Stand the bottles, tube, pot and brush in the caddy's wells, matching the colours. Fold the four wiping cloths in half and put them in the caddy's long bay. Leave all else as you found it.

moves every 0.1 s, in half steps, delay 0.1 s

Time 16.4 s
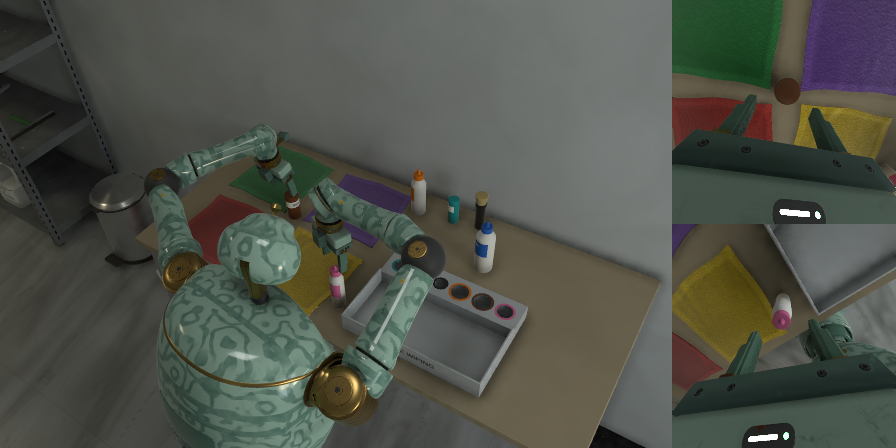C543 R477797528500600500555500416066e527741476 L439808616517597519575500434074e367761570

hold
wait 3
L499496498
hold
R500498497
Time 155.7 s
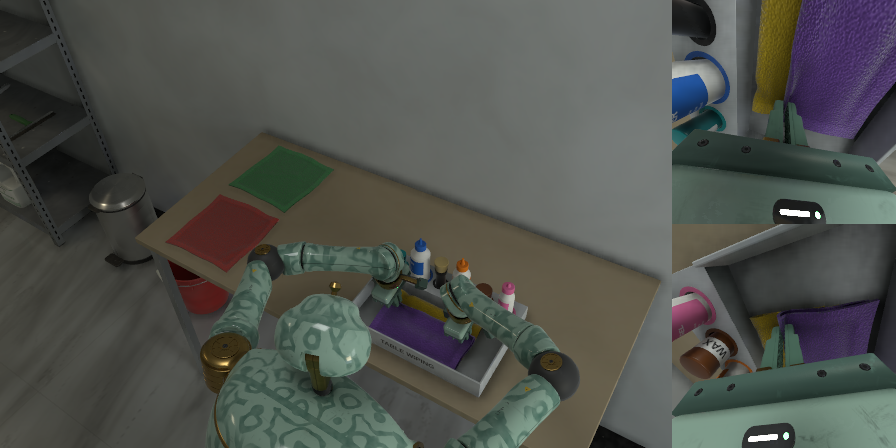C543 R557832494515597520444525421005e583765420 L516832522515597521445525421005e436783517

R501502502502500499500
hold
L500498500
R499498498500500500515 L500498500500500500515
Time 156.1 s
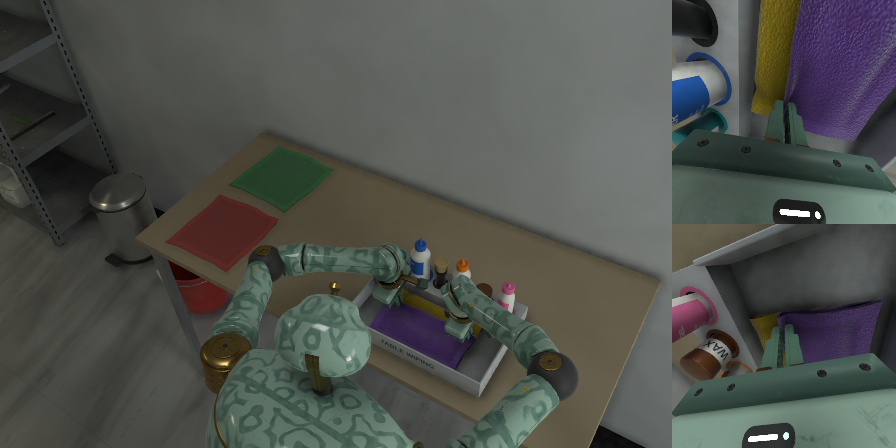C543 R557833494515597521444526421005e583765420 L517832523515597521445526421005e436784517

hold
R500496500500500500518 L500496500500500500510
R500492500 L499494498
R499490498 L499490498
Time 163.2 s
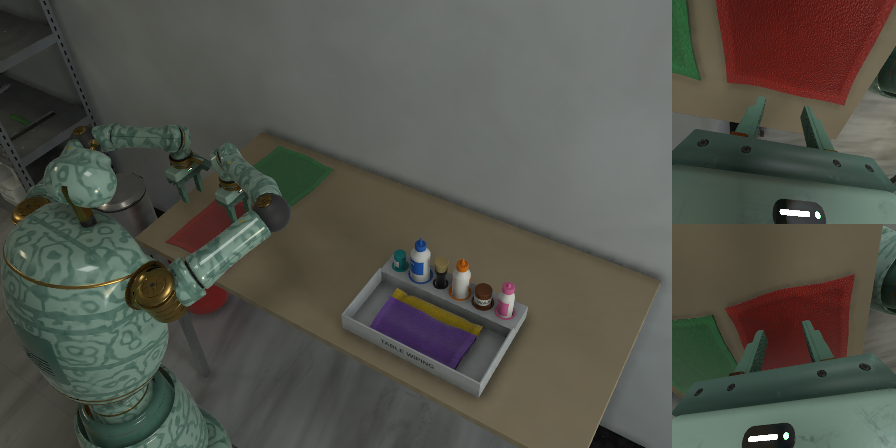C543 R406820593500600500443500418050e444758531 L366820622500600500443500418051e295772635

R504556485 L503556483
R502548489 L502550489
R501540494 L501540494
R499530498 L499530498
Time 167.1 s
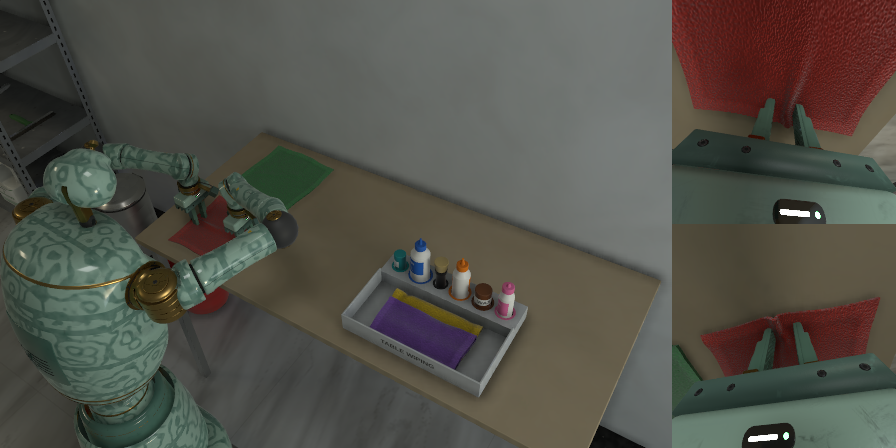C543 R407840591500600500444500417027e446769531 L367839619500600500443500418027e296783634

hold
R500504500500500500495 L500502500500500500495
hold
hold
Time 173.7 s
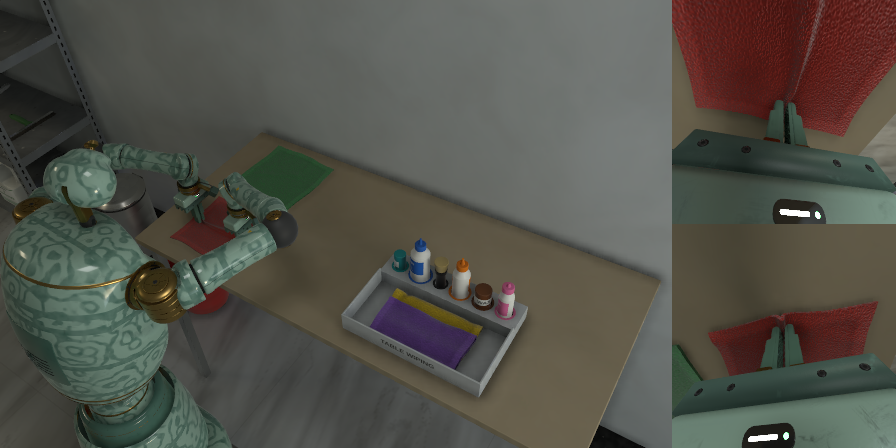C543 R408840591500600500444501417005e445769531 L366839619500600500444500417004e296783634

R500476497 L500474503
R499458498 L500460500
R499446498 L499448498
R499442498 L499440498
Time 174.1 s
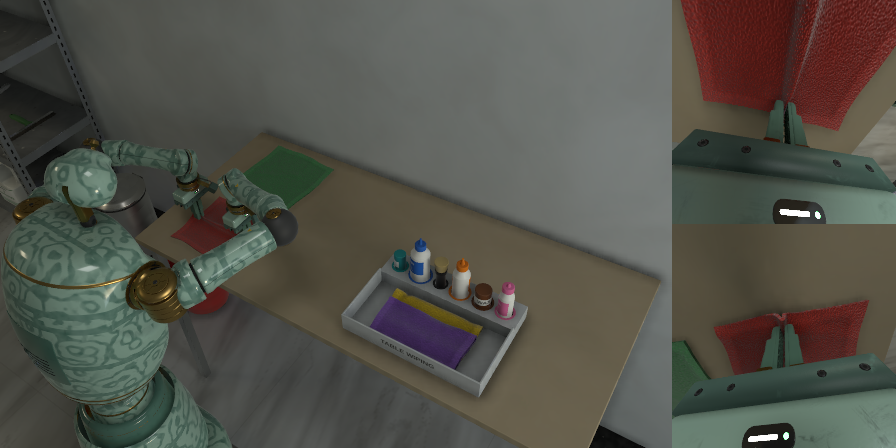C543 R407833591500600500444500417005e445764530 L367832619500600500444500417004e296777635

R499438498 L499438498
R495438494 L496440495
R492440489 L492440489
R488442484 L488442484
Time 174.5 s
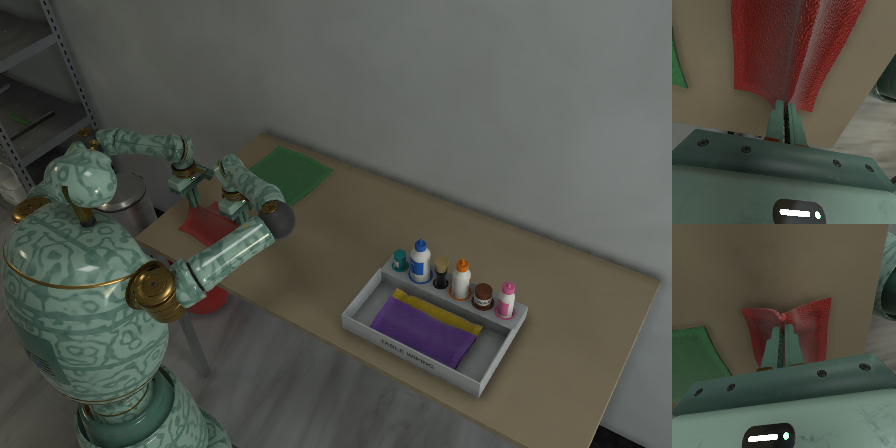C543 R407820590500600500444500417005e445756529 L366819618500600500444500417004e295767635

R486442478 L486444481
R483446473500502500500 L484446475e490468497
R480448473 L482448471
R479450471 L480448473500502500500
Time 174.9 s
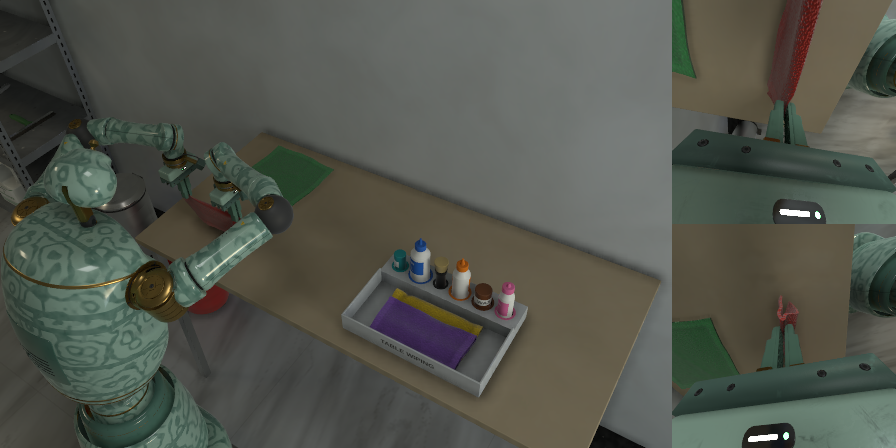C543 R403807585500600500443500418005e445749525 L363807613500600500444500417004e293759634

R478450469 L480448473
R479448471 L480450470
R480448470498502501500 L482450471
R482454471 L481452474
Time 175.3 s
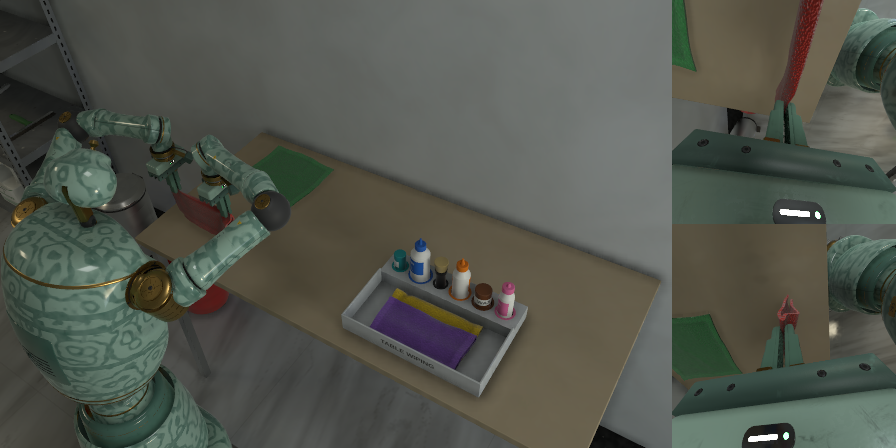C543 R399796579500600500443500418005e444743522 L358796607500600501443501418004e291750632

R482460476 L483458477498502501500
R487468482 L489468481
R491478487 L493478488
R495488494 L495490494
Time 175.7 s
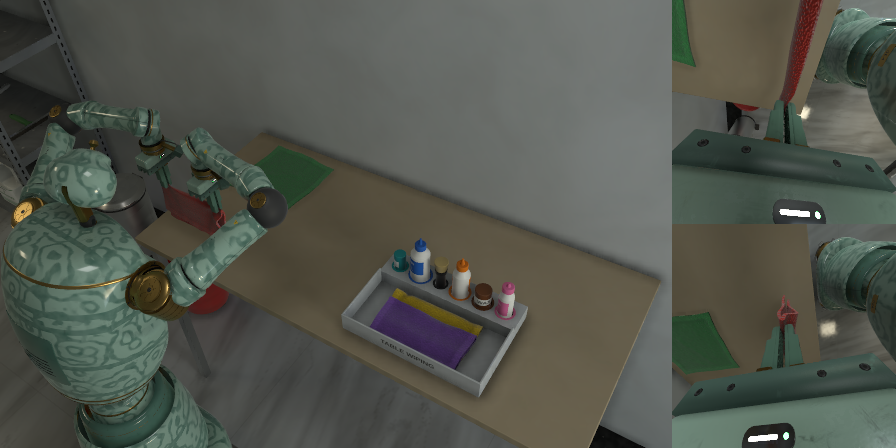C543 R396788574500600500442500418005e443739520 L355787603500600500442500418004e289744630

hold
hold
R499500498
hold
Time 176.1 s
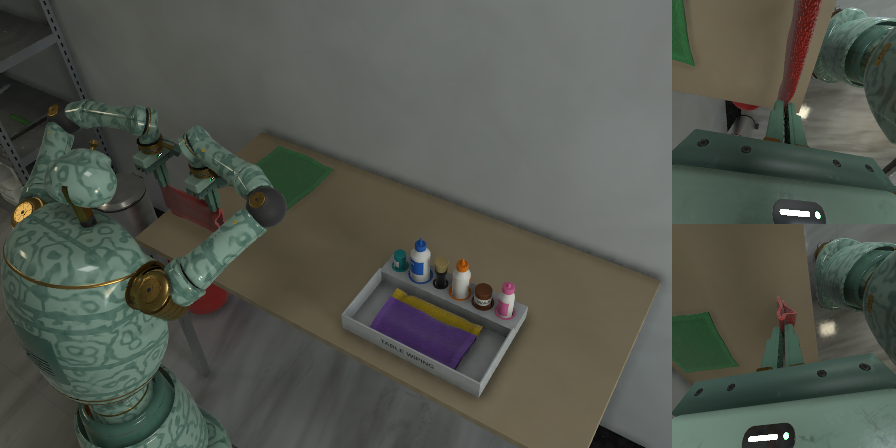C543 R395787574500600500442500418005e443739520 L355787602500600500442500418004e289744630

hold
hold
hold
hold
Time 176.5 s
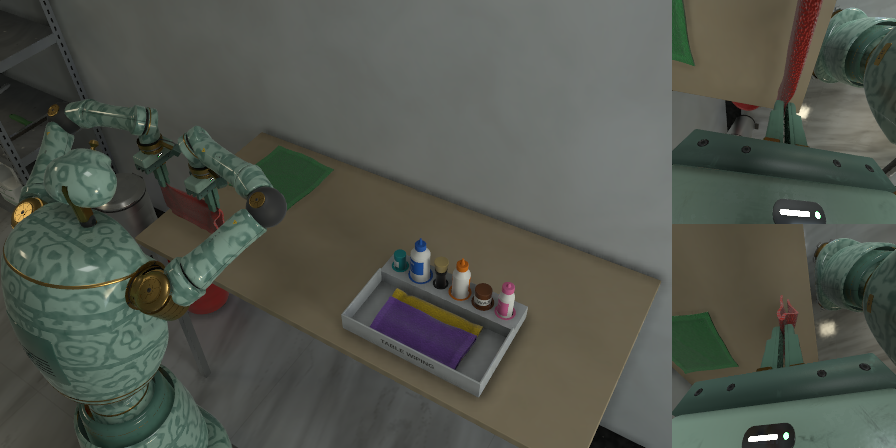C543 R395787574500600500442500418005e443739520 L355787602500600500442500418004e289744630

hold
hold
hold
hold
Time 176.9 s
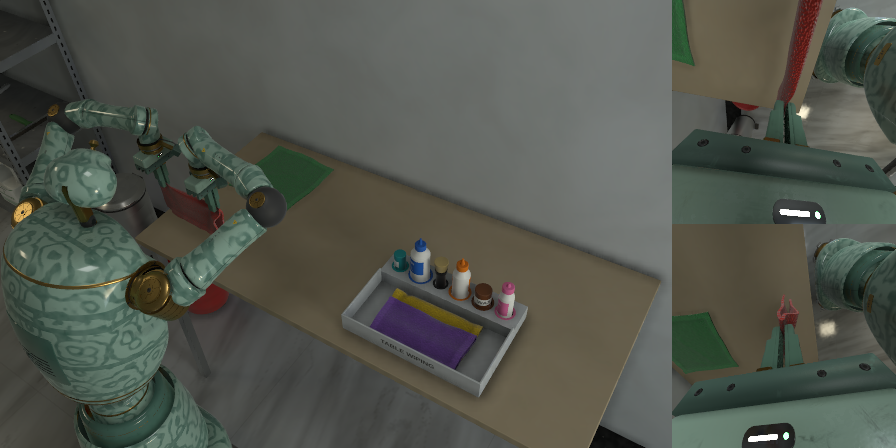C543 R395787574500600500442500418005e443739520 L355787602500600500442500418004e289744630

hold
hold
hold
hold
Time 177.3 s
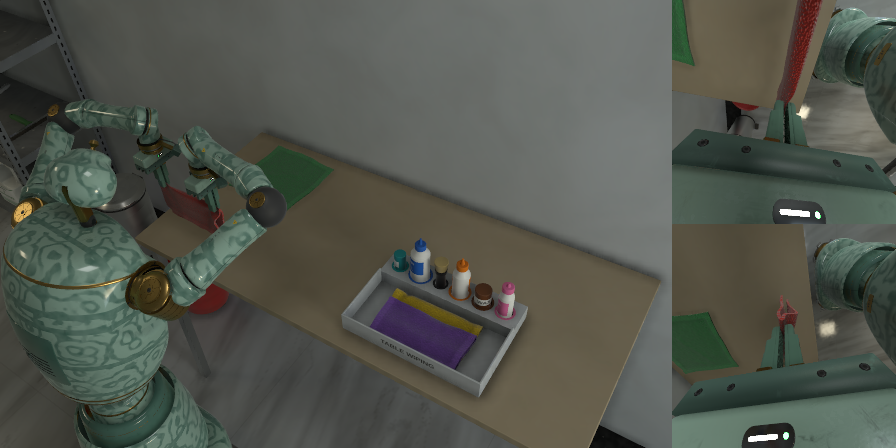C543 R395787574500600500442500418005e443739520 L355787602500600500442500418004e289744630

hold
hold
hold
hold
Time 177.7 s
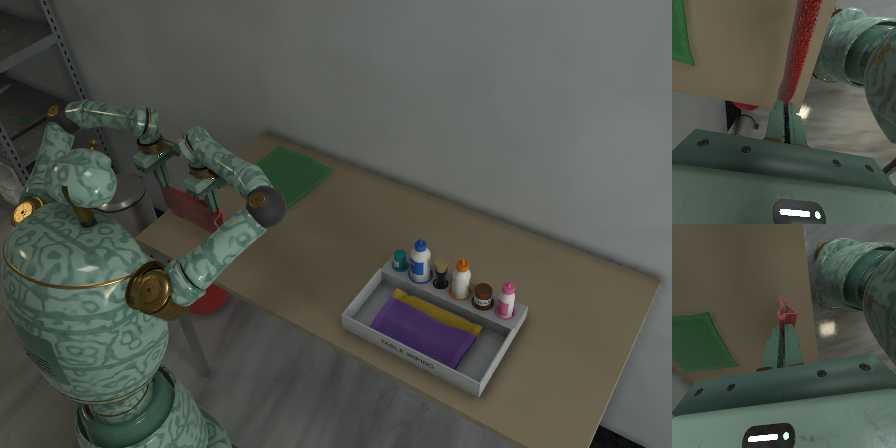C543 R395787574500600500442500418005e443739520 L355787602500600500442500418004e289744630

hold
hold
hold
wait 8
B500498500
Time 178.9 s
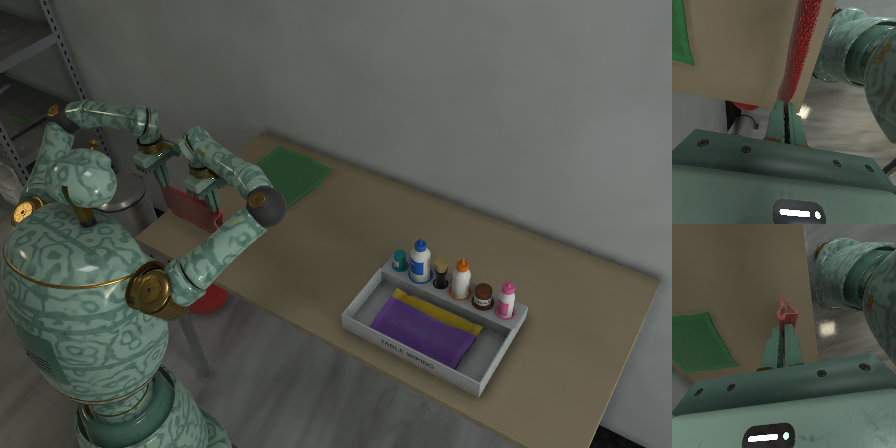C543 R395787574500600500442500418005e443739520 L355787602500600500442500418004e289744630

B500494500
B499489500
B498484500
B498479500
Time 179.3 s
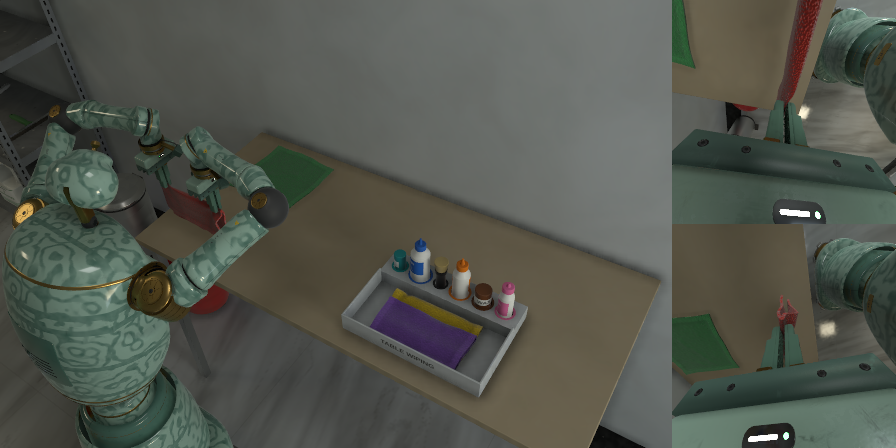C543 R398787572500600499442500418005e446739517 L357787600500600500442500418004e292744627

B498474500
B498469500
B497465500
B497461500
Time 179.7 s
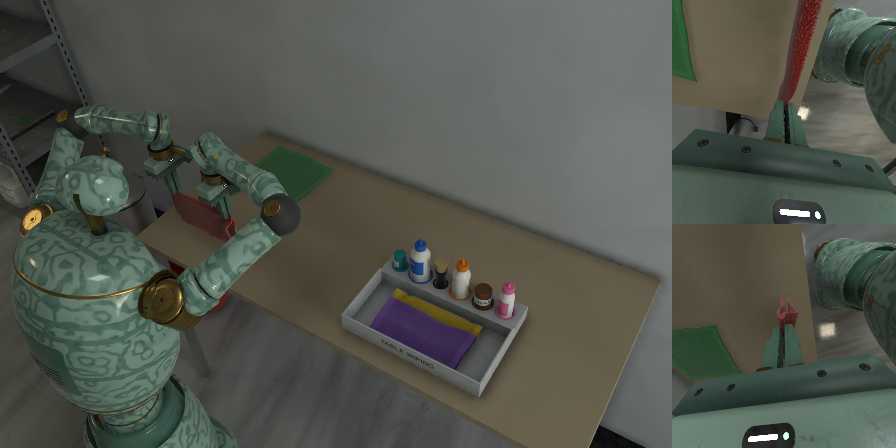C543 R407787564500600499442500418005e457739508 L367787592500600500442500418004e302744618

B497457500
B496453500
B496449500
B496446500
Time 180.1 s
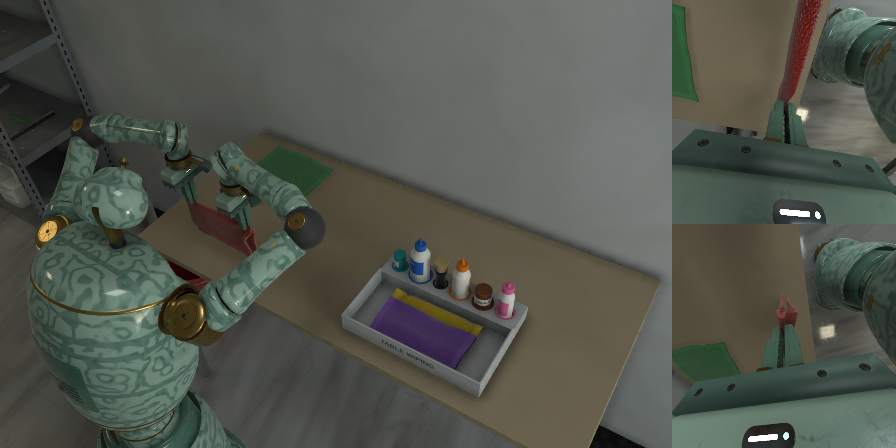C543 R422787551500600499442500418005e473739495 L382787580500600500442500418004e318744605

B496443500
B495441500
B495439500
B495438500
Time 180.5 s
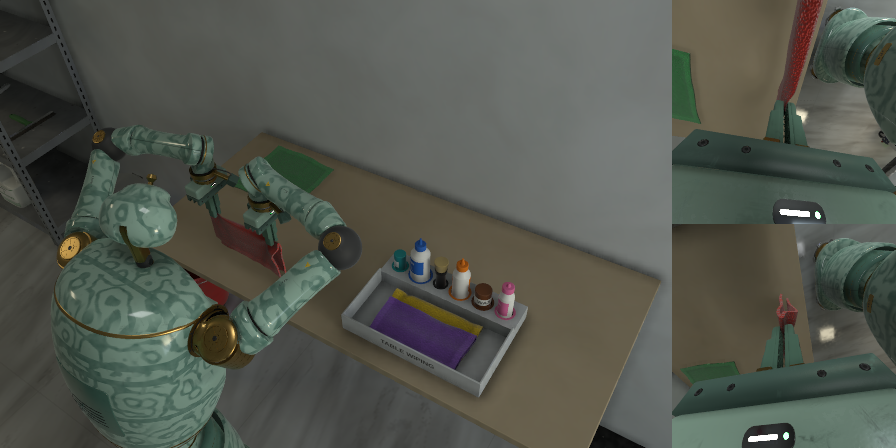C543 R442787535500600499442500418005e493739478 L402787563500600500442500418004e339744588

B495437500
B495435500
B495435500
B495435500
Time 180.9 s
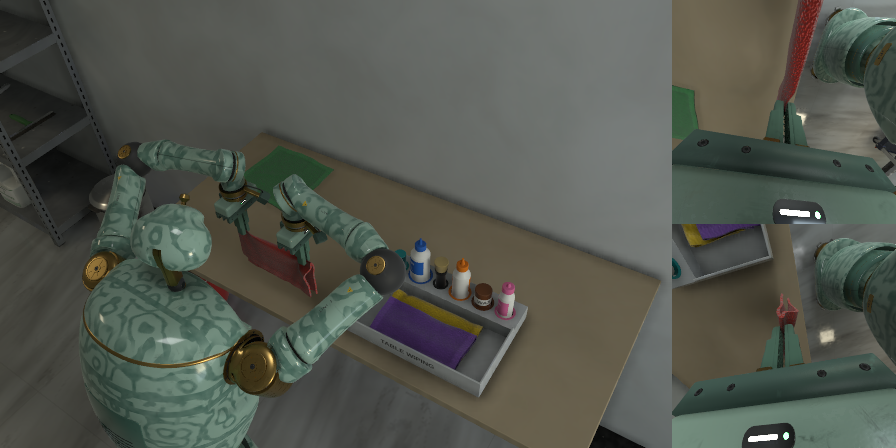C543 R464787516500600500442500418005e515739460 L424787545500600500442500418004e361744570

B495436500
B495437500
B495438500
B495440500
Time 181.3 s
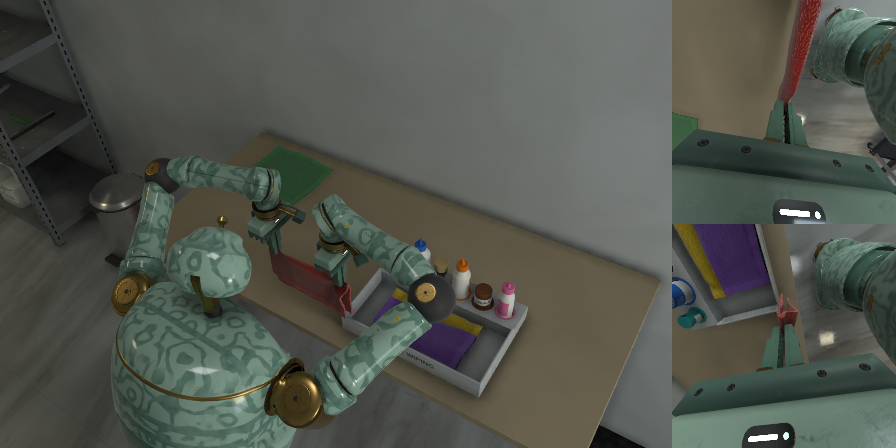C543 R486787498500600500442500418005e537739442 L446787527500600500442500418004e382744552

B496442500
B496444500
B496447500
B496451500
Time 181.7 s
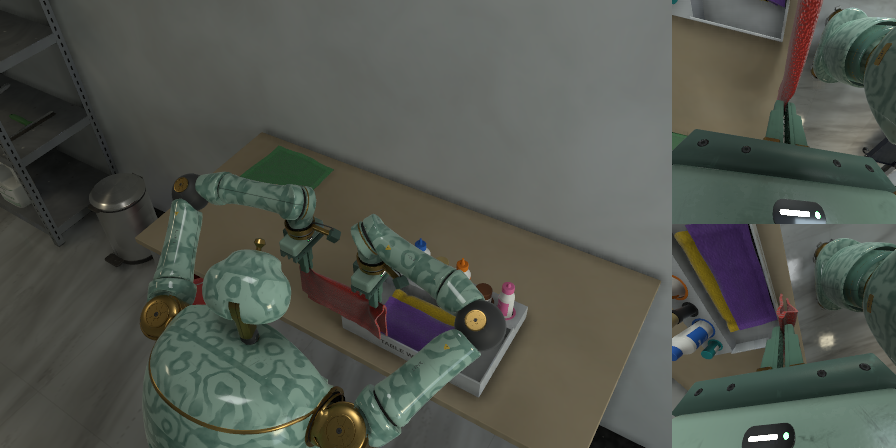C543 R506787482500600500442500418005e556739426 L466787511500600500442500418004e402744536

B496454500
B497458500
B497462500
B497466500
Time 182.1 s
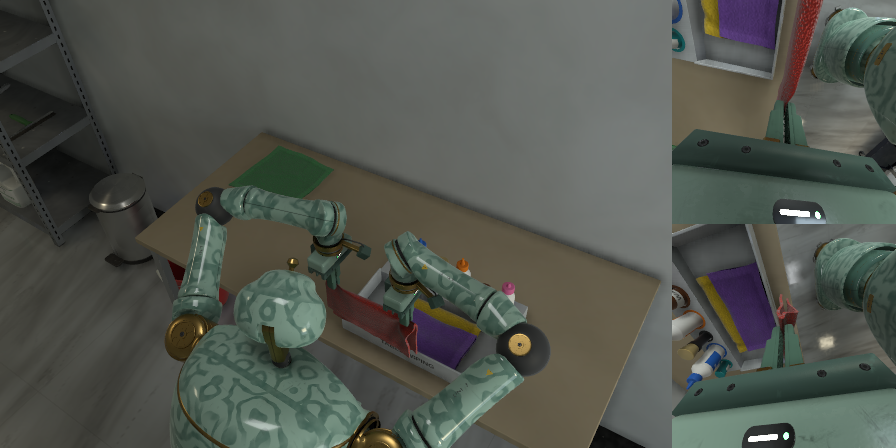C543 R521787469500600500442500418005e570739414 L481787498500600500442500418004e416744524

B498471500
B498476500
B498481500
B499485500
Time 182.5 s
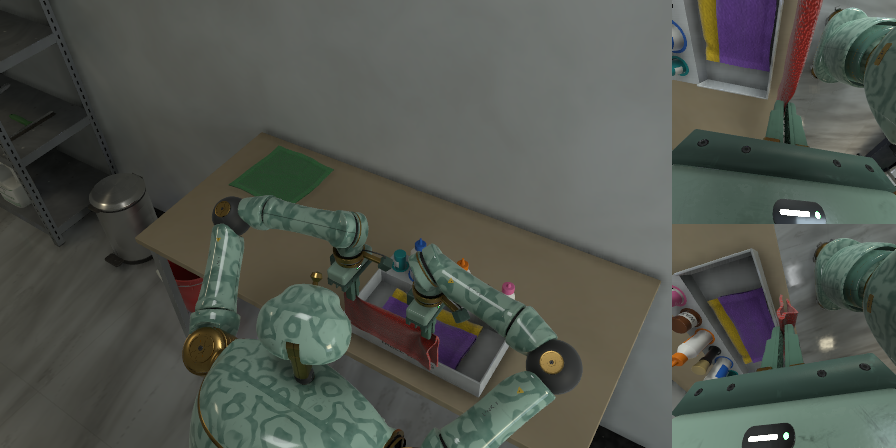C543 R531787461500600500442500418005e579739407 L490787490500600500442500418004e425744517

B500490500
hold
hold
hold
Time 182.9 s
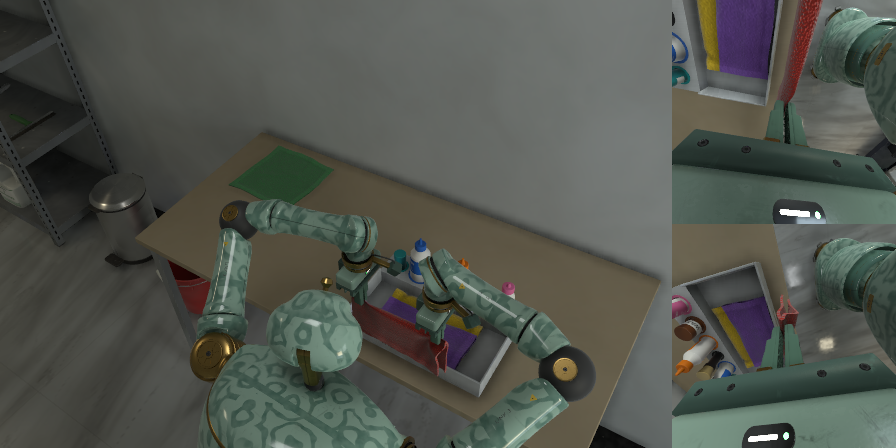C543 R534787459500600500442500418005e581739405 L493787488500600500442500418004e427744515

hold
hold
hold
hold
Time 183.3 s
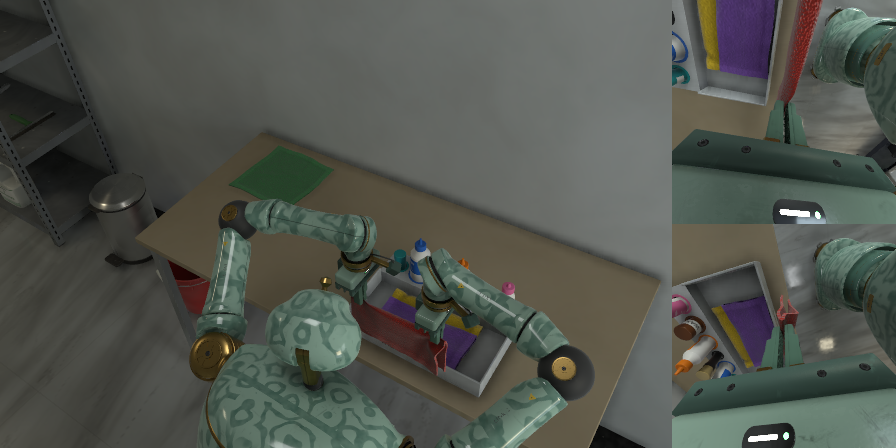C543 R533787459500600500442500418005e581739405 L493787488500600500442500418004e427744515

hold
hold
hold
hold
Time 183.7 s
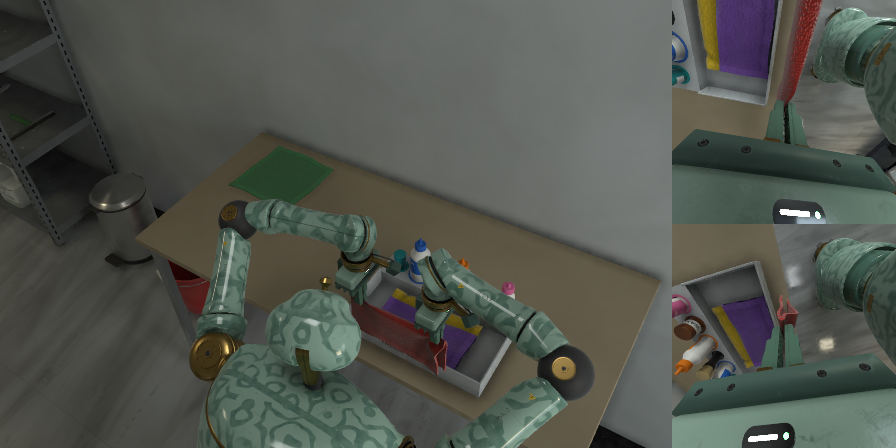C543 R533787459500600500442500418005e581739405 L493787488500600500442500418004e427744515

hold
hold
hold
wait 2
R499512498 L499512498
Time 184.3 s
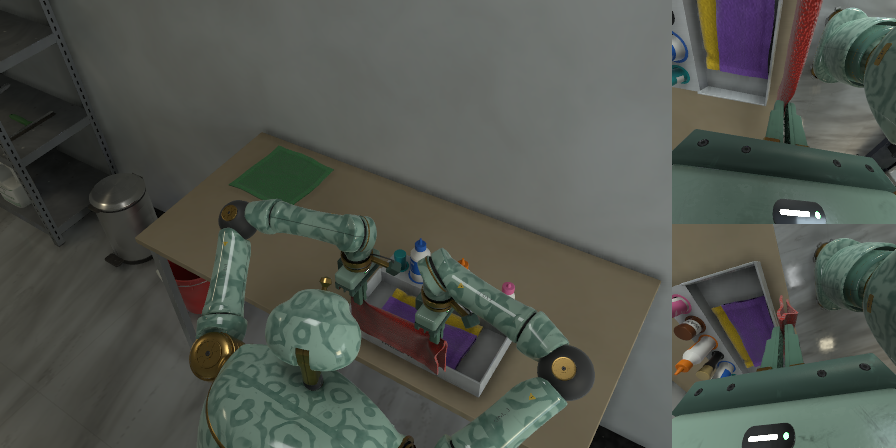C543 R533787459500600500442500418005e581739405 L493787488500600500442500418004e427744515

R499528498 L499528498
R498540501 L498540501
R498546501 L498548501
R501550504 L501550504
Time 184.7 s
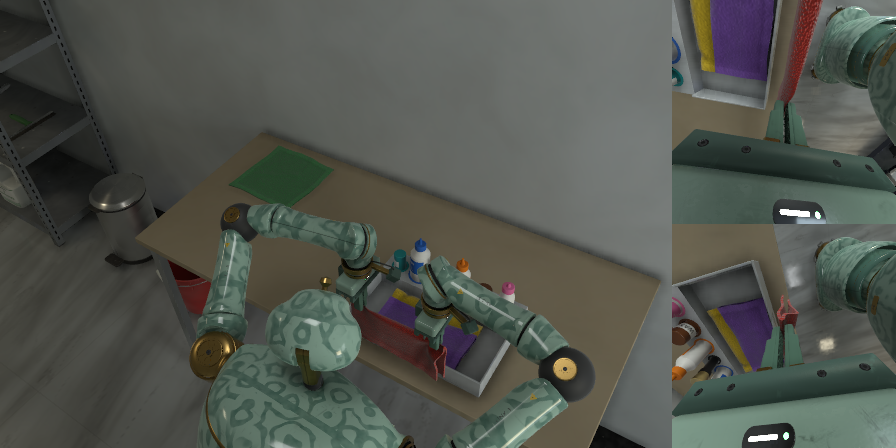C543 R533796459500600499442500418005e583744407 L493795488500600500442500418004e427749517

R507548512502500499500 L505548511
R517542523505500496500 L514542522505500496500
R522534531508500497500 L521534532508500494500
R526528536509500496500 L524528537508502494500
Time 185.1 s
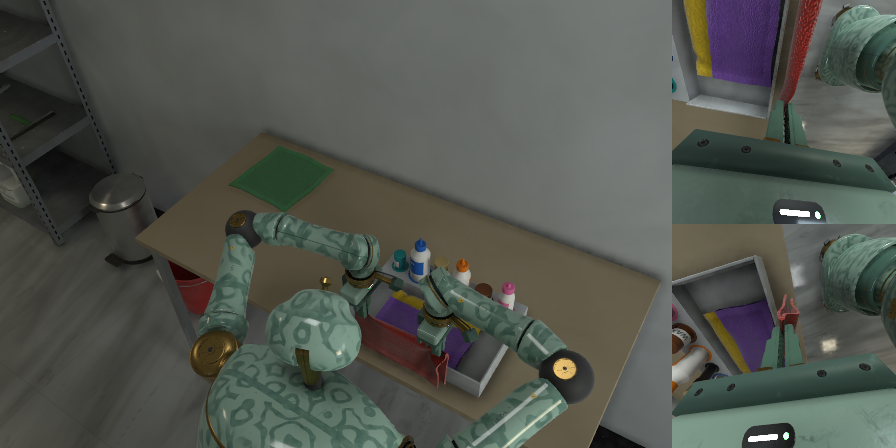C543 R536805464502600502442503418005e584749409 L496805493502600503442503418004e428757519

R528526539508500494500 L527526540508502494500
R527524540508500494500 L528524542508500494500
R528524539508500494500 L527524540508500494500
R530522540508500494500 L528524539508500494500
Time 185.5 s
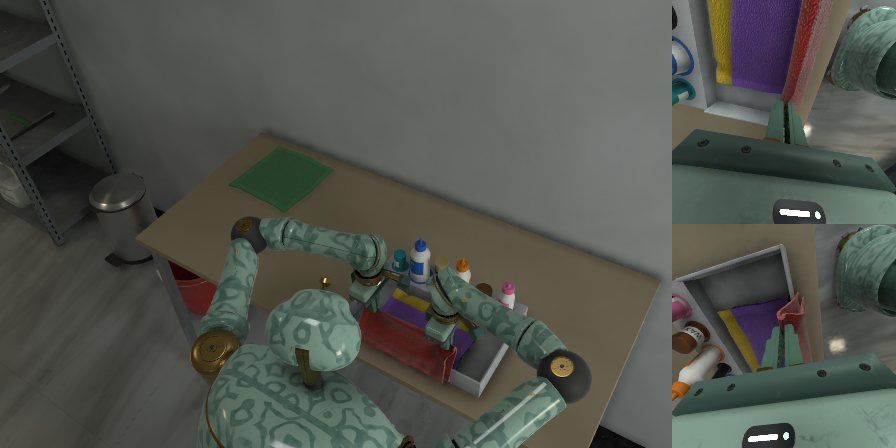C543 R543811473506600508443510419005e584752411 L502811502506600508442510419004e430763520

R528522539508500494500 L528524539508500494500
R528524539508500494500 L527524540510500493500e511534502
R528524539510500493500 L527522540510500493500e513534501
R528524539510500493500 L527524540511500495500
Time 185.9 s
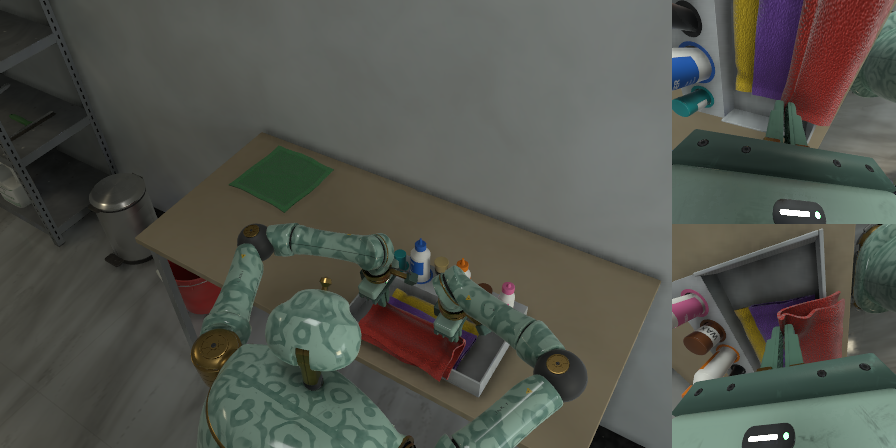C543 R549817482510599514443517419005e583755414 L508816511510599513443516419004e433770520

R528524539508500494500 L528524539511500495500
R526526536508500494500 L527526537508500494500
R524532532508500494500 L523530535508500494500
R521534529 L520534530
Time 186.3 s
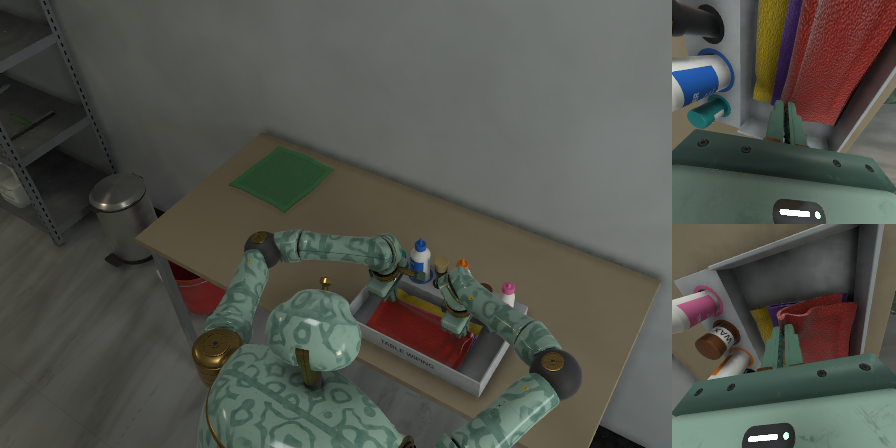C543 R555823491514597519444524421005e582759417 L515823519513597519444523421004e436776520

R518536524503500498500 L515536524505500496500
R513530518 L512530516
R507520510 L508520511
R504510505 L505508506
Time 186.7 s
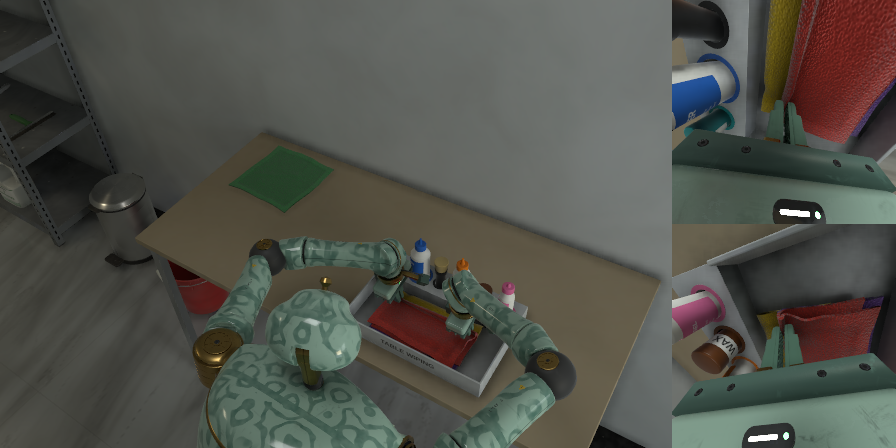C543 R558830495515597521444525421005e581764419 L518829524514597521444525421004e437781519

hold
hold
hold
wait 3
R500498500502500499515 L498498501502500499516
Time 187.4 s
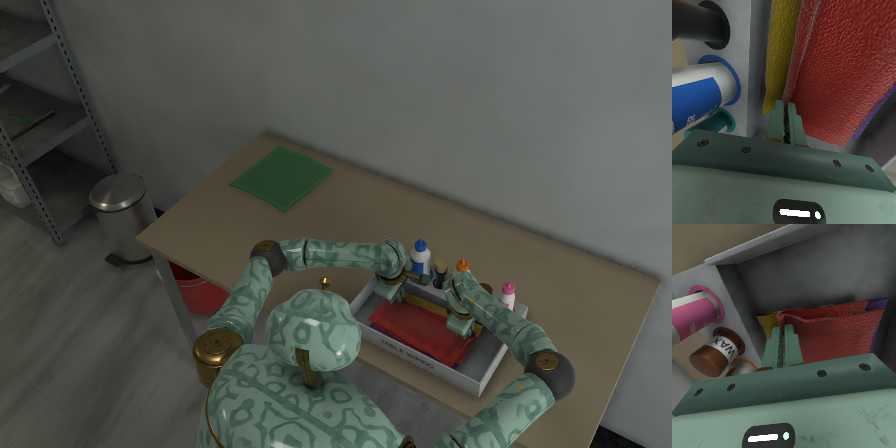C543 R558831495515597521444525421005e581764420 L518830524515597521444525421004e438781519

R500496500502500499523 L498496501502500499524
R499492498 L499494498
R499490498 L500490497
R499488498 L500488497
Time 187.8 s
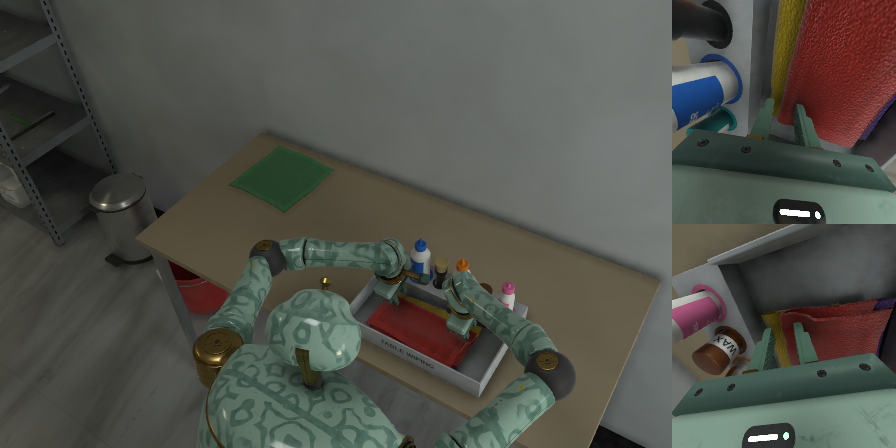C543 R558829495515597521444526421028e581763419 L518829524515597521444526421028e437781519

R499484498500500500504 L499484498500500500504
R498478497 L499478498
R496472495500502500503 L496472495500500500503
R496464491 L496464491
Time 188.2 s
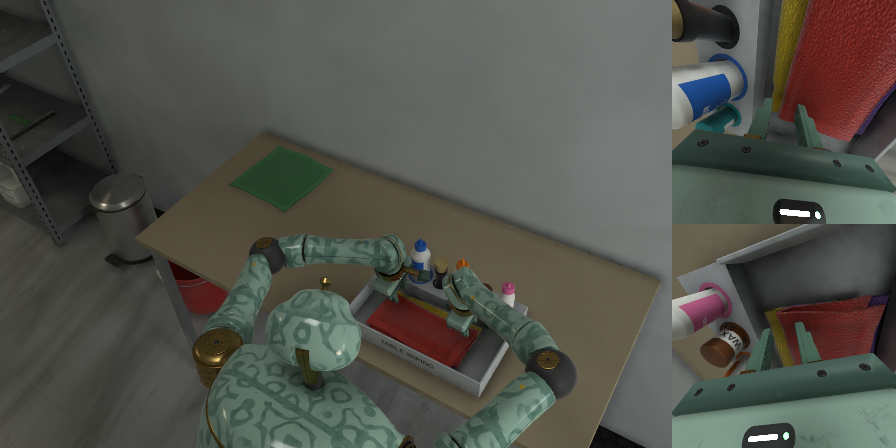C543 R558825495515597521444526421035e581761419 L517824524515597521444526421035e437778520

R492456486497500502507 L491456487498500501507
R482452476489500508500 L482454476489500508500
R473456463481500514505 L474456464481500514505
R470460460479500515500 L473462460479500515500
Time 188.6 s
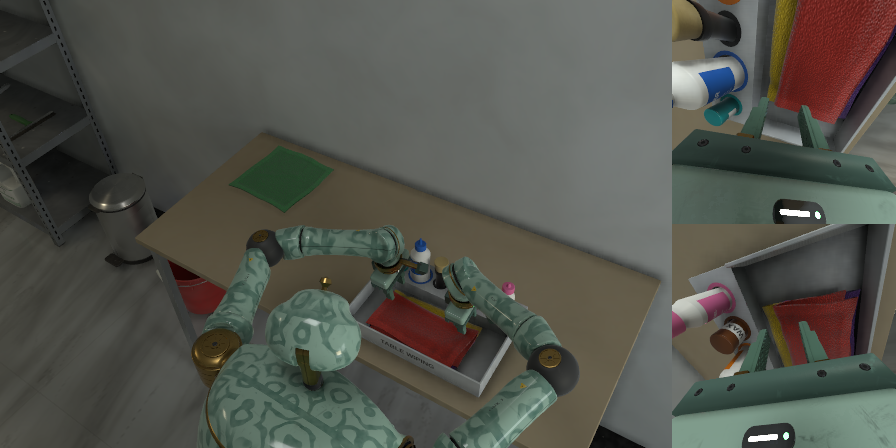C543 R554815489509599514443517420047e581755417 L514815518510599514443517420047e437770520

R473464463481500514503 L474466462479500515503
R478472469484500512500 L476472468482500513500
R483478477486500508500 L482478476487500509500
R492488486 L491488487
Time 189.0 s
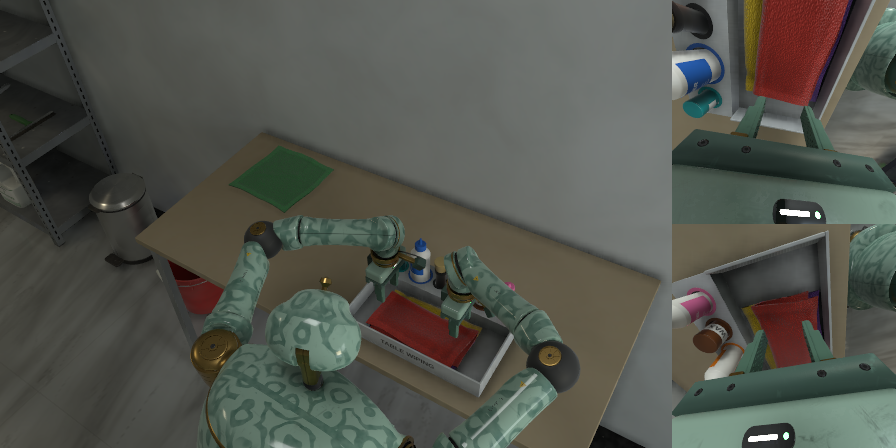C543 R549809483501600501442501419050e580751417 L509809512501600501442501419050e437764519

R496496495
L499500498498500501500
hold
hold
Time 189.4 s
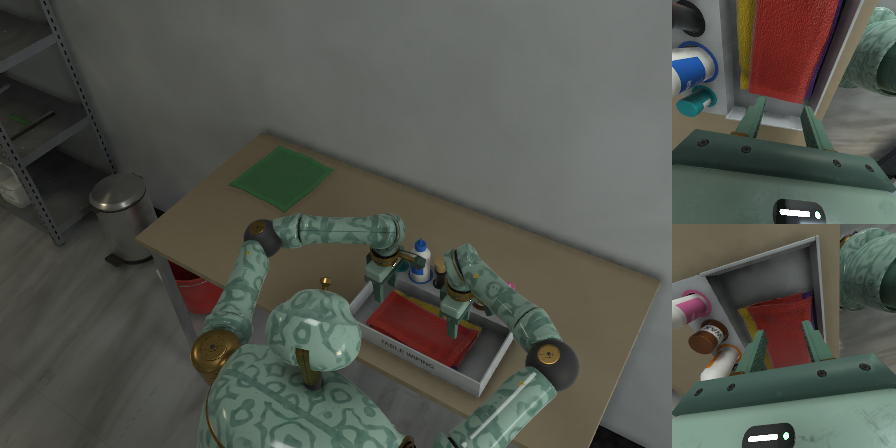C543 R549809482500600500442500419050e580751417 L508808511500600500442500419050e437763519

B500501500
B501508500
R499498498 B503520500
B506534500
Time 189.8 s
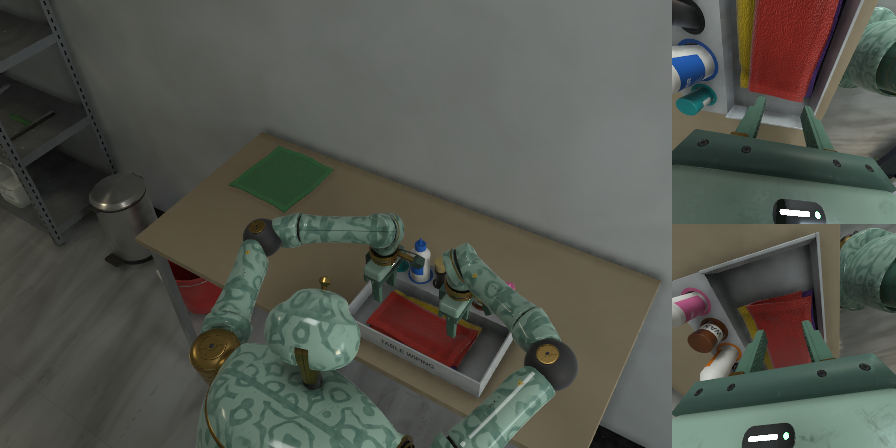C543 R547809484500600500442500419050e577751419 L506808513499600500442500419050e434763522

L495500504 B508545499
B508553499
B509557499
B509557499
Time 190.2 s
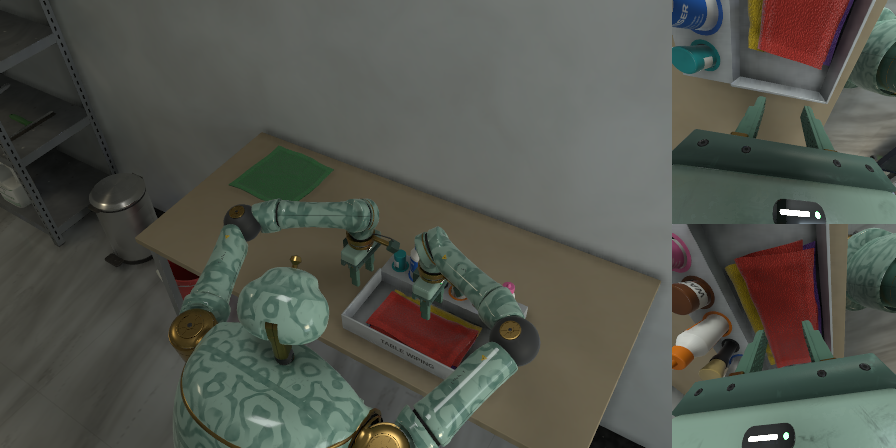C543 R530808500500600500442500419050e561751435 L490808530499600500442500419050e419763538

B509554499
B507547500
B506536500
R502498496501500502500 B504523500
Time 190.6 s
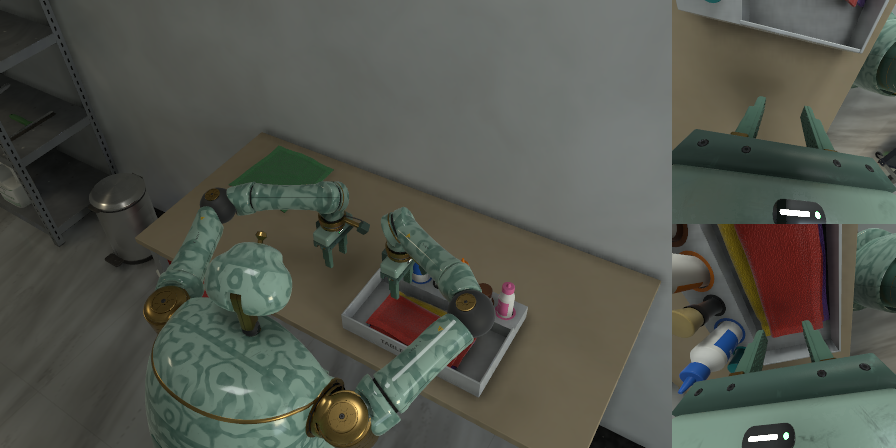C543 R516809514501600500442500419050e548751447 L476809544500600500442500419050e406763550

B502510500
B501504500
B502508500
B505515500
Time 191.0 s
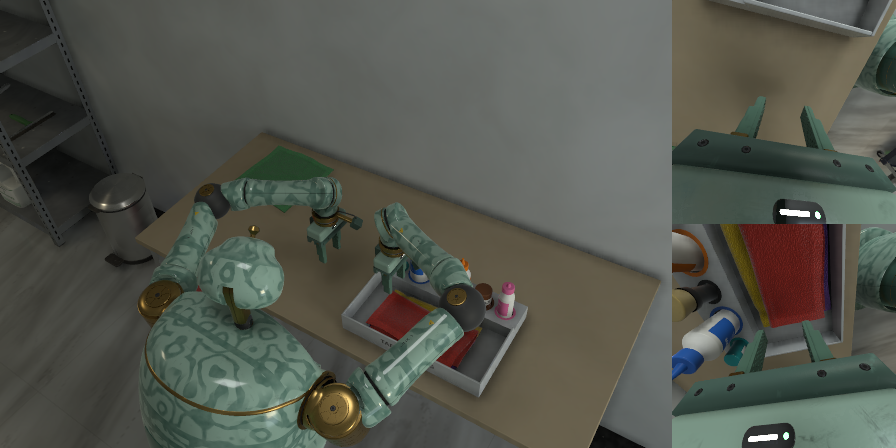C543 R513808518500600501441500419050e543751452 L473808547499600500441500419050e401763555

B507522500
B509528500
B510534500
B512539500
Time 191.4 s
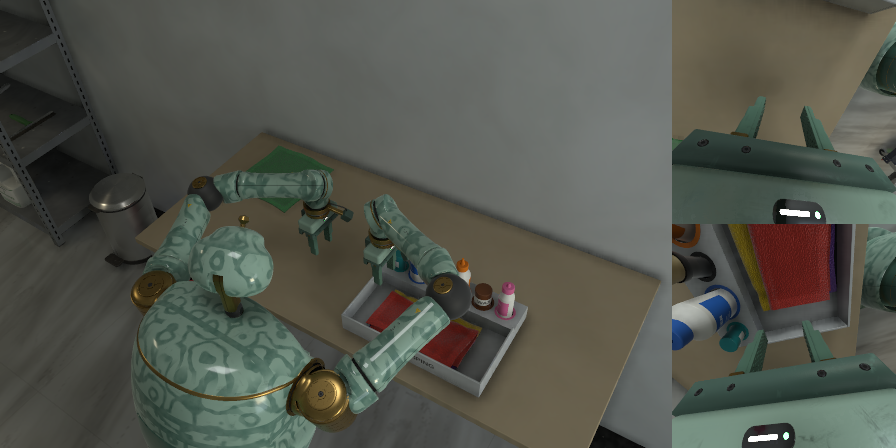C543 R505808528500600500442500419050e536751462 L465808557499600500442500419050e393763565

B514544500
B515548500
B516552500
B518555500
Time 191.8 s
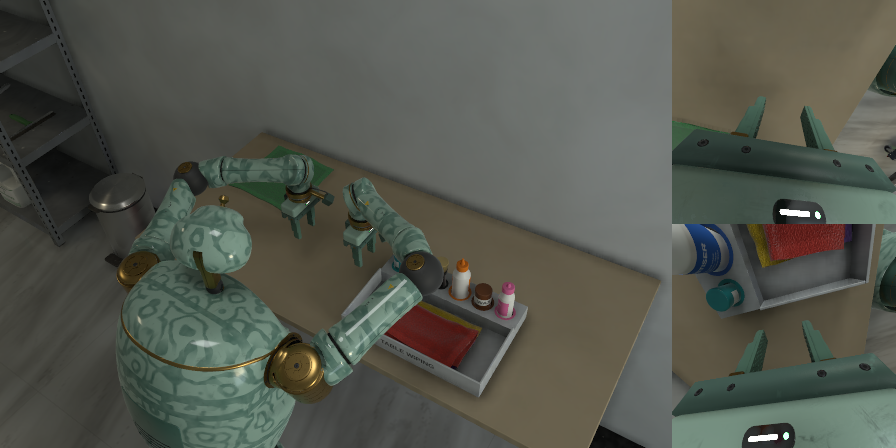C543 R492808546500600500442500419050e522751480 L451808575499600500442500419050e380763583

B519558500
B519560500
B519561500
B519562500
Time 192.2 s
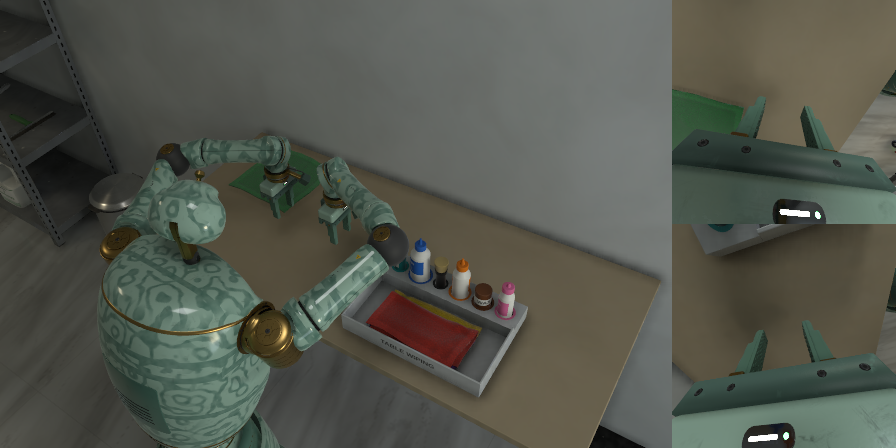C543 R475808568500600500442500419050e506751502 L435808597500600500442500419050e363763605

B519562500
B519561500
B519560501
B518558501
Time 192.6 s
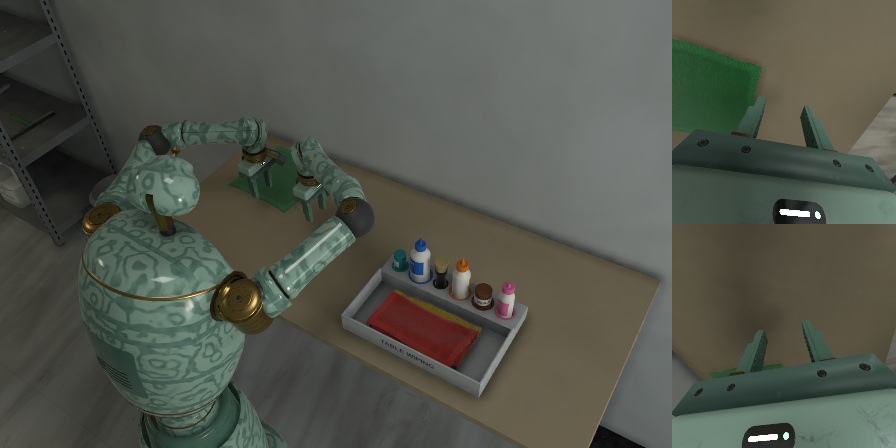C543 R458808591500600500442500419050e488751525 L417808620500600500442500419050e346763628

B517555500
B516551500
B515548500
B514544500
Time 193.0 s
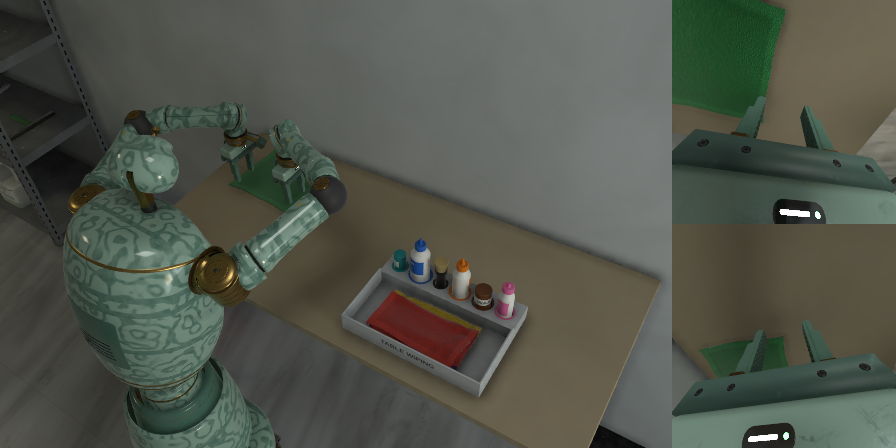C543 R443808610500600500442500419050e473751544 L402808639500600500442500419050e331763647

B512538500
B511533500
B509528500
B507522500
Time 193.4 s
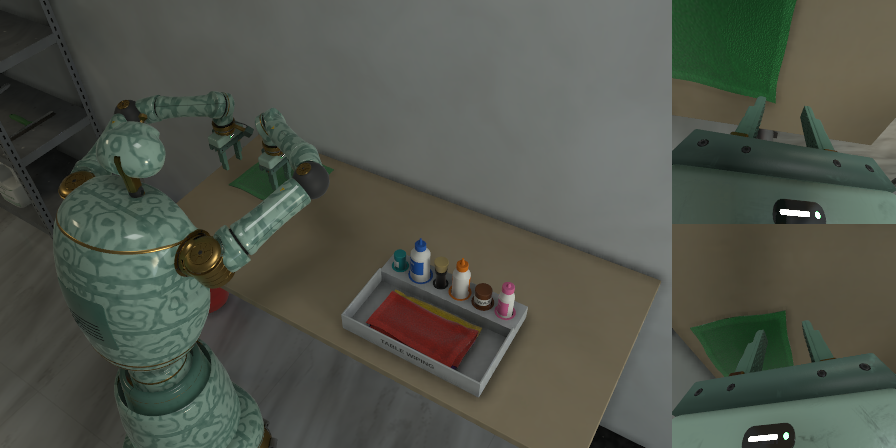C543 R433808623500600500442500419050e464751557 L393808652500600500442500419050e322763660

B505515500
B503509500
hold
hold
